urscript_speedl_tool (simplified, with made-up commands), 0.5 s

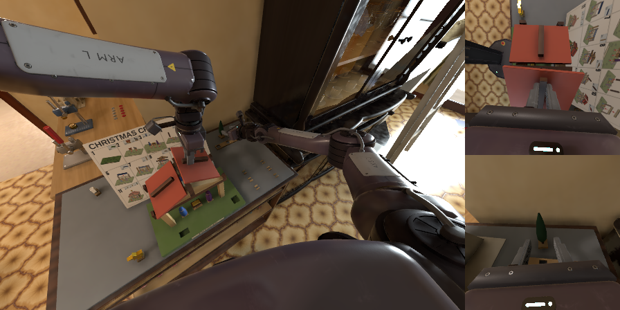R -29 572 645, -58 50 65, 75 0 67, 46. L -140 393 307, -19 98 -10, -49 0 87, 13. Base. Head -18 50. Camera 675, 0 77 63, 100 0 0

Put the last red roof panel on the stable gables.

right: speedl(in_tool([0.000, -0.001, 0.000, 0.00, 0.00, 0.00]), a=5)
right: rq_move(148)
left: speedl(in_tool([-0.059, -0.006, 0.056, 0.03, 0.02, -0.10]), a=5)
left: rq_move(255)
set_base([0.000, 0.000, 0.000])
set_head([0.00, 0.00])
